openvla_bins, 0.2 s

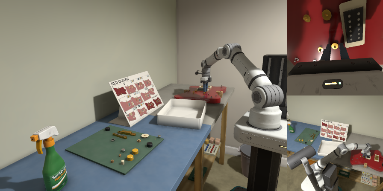R 539 -47 1707, 6 96 26, 63 -24 74, 25. Base. Camera 501, -5 -96 -26

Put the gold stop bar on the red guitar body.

118 114 114 127 113 124 58 128 128 128
